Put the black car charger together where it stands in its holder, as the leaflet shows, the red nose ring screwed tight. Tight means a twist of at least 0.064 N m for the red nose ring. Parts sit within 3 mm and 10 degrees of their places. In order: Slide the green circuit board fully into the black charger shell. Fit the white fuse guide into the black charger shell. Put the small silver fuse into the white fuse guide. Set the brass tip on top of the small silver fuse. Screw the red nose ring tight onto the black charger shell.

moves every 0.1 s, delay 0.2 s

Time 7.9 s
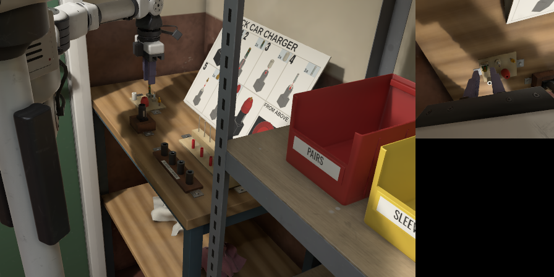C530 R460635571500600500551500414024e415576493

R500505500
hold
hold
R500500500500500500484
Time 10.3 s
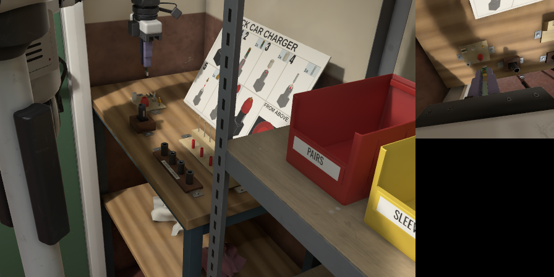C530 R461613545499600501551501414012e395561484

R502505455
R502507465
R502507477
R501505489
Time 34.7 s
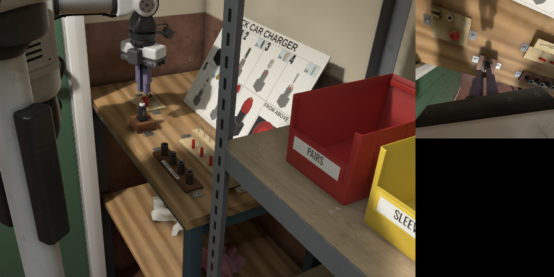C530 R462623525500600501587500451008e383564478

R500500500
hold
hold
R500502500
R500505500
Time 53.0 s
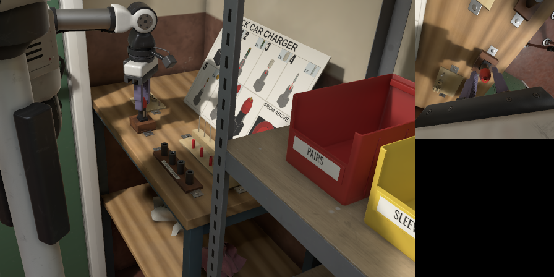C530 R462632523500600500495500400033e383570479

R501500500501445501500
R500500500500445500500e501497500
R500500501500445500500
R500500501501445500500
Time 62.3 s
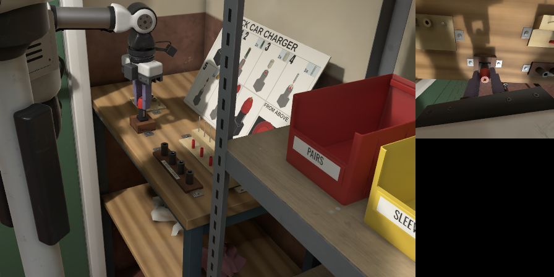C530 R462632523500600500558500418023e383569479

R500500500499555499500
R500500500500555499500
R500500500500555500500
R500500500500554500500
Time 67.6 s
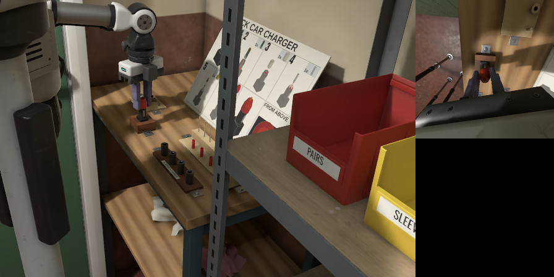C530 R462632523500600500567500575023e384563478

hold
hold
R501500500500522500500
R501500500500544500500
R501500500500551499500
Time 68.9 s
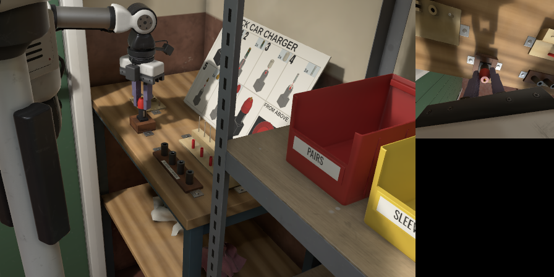C530 R462632523500600500572500431023e383568479

R500500500499551499500
R500500500500551499500
R500500499500552500500
R500500500500552500500
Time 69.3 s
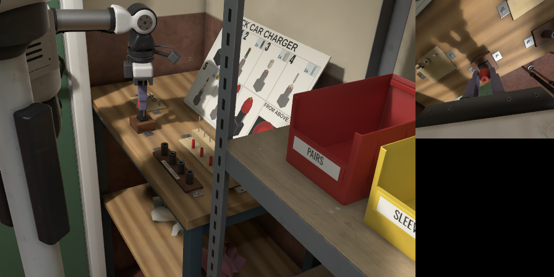C530 R462632523500600500502500400023e383571479

R500500500499552500500
R500500500499552499500
R500500500499552499500
R500500500500552500500
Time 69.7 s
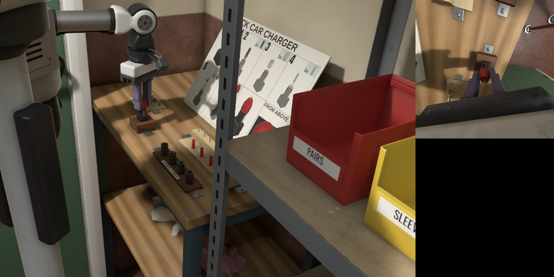C530 R462632523500600500430500428023e383573479

R500500500500550500500
R500500500500542500500
R500500500500533499500e498506499
R500500500500528499500
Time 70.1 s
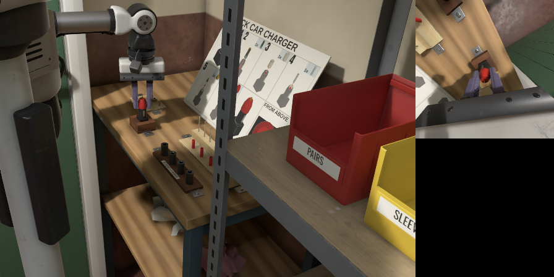C530 R462632523499600500400500496023e383574479

R500500500499527500500
R500500500500527500500
R500500500500526500500
R500500500500516500500
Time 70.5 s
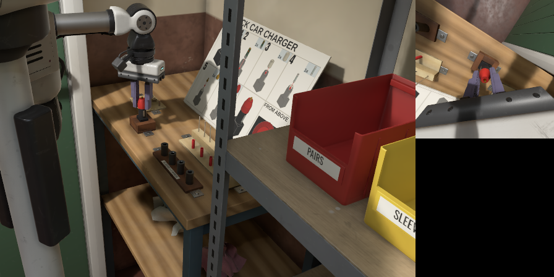C530 R462632523500600500408500538023e382575479

hold
R500500501500501500500
hold
hold
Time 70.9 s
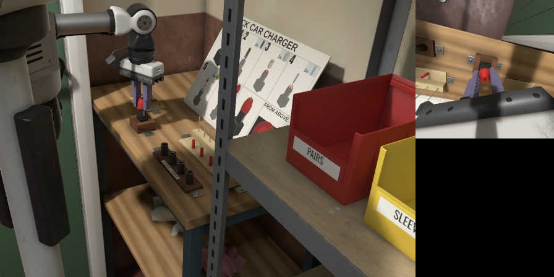C530 R462632523500600500417500555023e382575479

R500500500500510500500
R500500500500518500500
R500500500500514500500
hold
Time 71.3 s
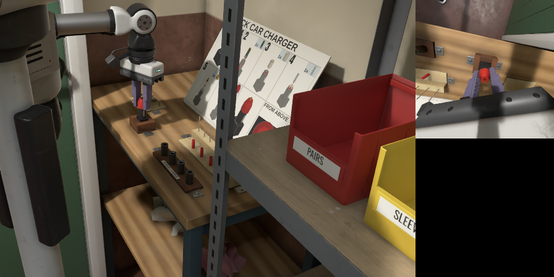C530 R462632523500600500423500563023e383576479

hold
R500500500500500500510
hold
hold
hold
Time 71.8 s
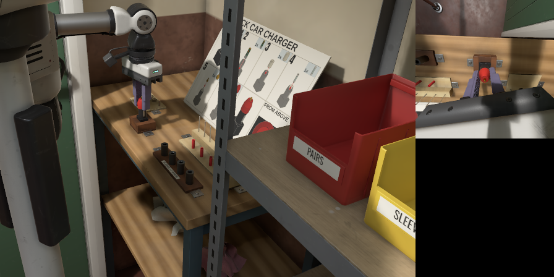C530 R462632523500600500428500570023e383576479

hold
hold
R500500500500496500500
R500500500500477500500
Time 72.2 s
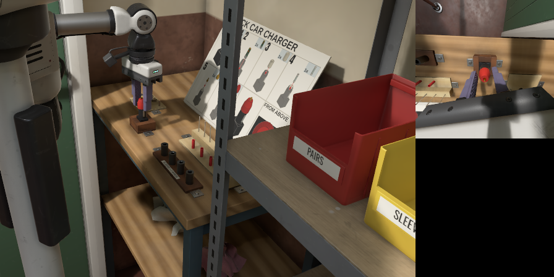C530 R462632523500600500428500570033e383576479

R500500500500457500500
R500500500501448501500
R500500500501447501500e500498500
R501500499500447500500
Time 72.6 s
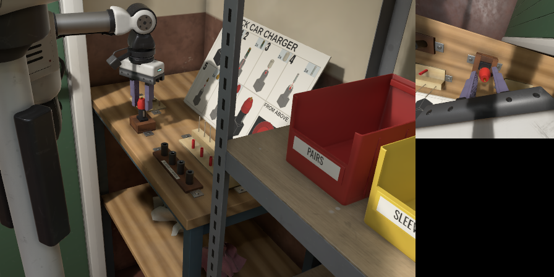C530 R462632523500600500405500532033e383574479

R501500500500450500500
R500500500500469500500
R500499500500489500500
hold
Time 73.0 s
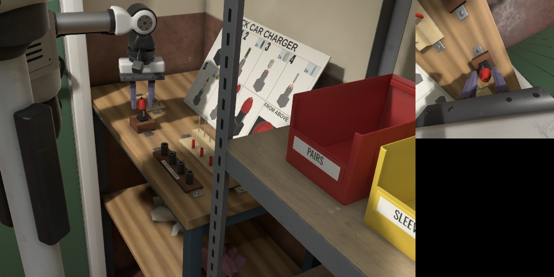C530 R462632523500600500408500460033e383574479

R500500500500500500484
hold
hold
hold
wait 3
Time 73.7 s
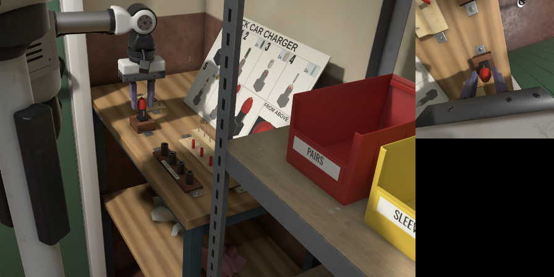C530 R462632523500600500410500456033e383574479

hold
R500500500500502500500
R500500500500511500500
R500500500500520500500
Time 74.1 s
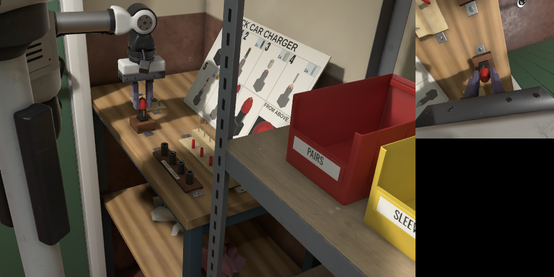C530 R462632523500600500410500456023e383574479

R500500500500525500500
R500500500500524500500
R500500500500515500500
hold
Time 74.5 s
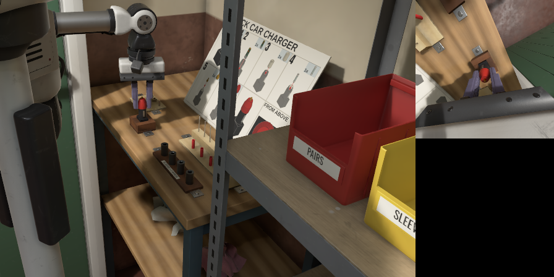C530 R462632523500600500401500485023e383574479

hold
R500500500500501500522
hold
hold
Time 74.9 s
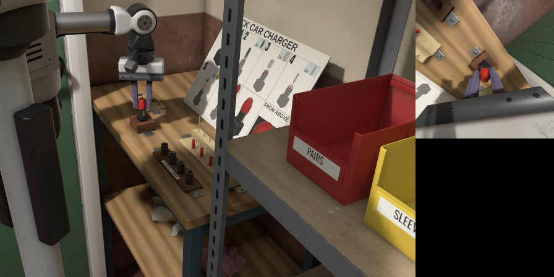C530 R462632523500600500400500493023e383574479

hold
hold
hold
R500499500
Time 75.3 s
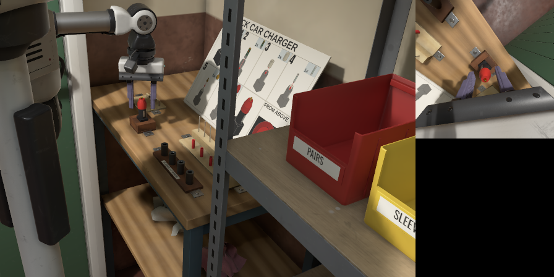C530 R462632523500600500400500493045e383574479

R500493500
R500486500
R500477500
R499471500
R497470498
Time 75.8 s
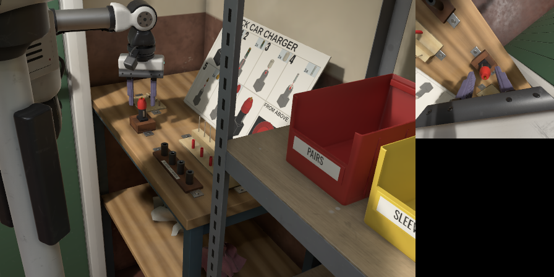C530 R462628523500600500400500493045e383571479

R494472496
R488478493
R485483491
R486489492
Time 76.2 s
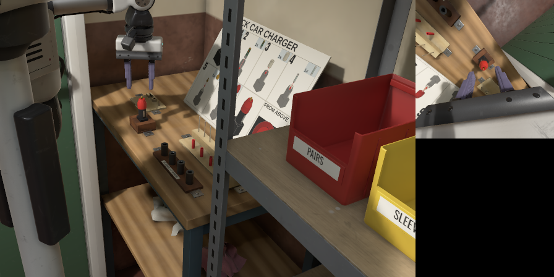C530 R460615522500600501400500493045e381565477

R490493494
R495497497
hold
hold
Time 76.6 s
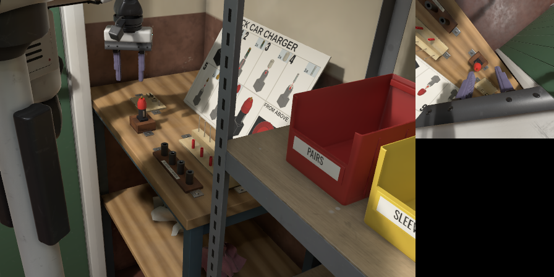C530 R454611519500600500400500493045e377564473

hold
hold
hold
hold
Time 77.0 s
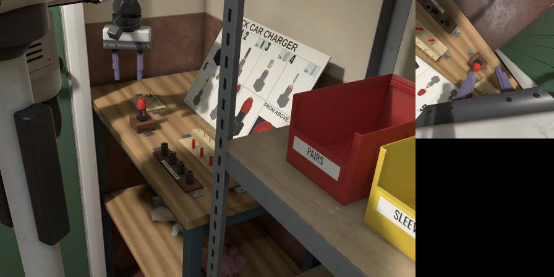C530 R454611519499600500400500493045e377563473

hold
hold
hold
hold
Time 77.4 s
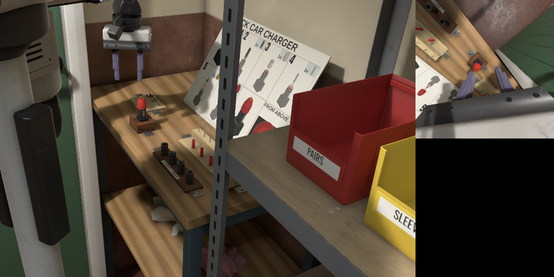C530 R454611519499600500400499493045e377563473

done
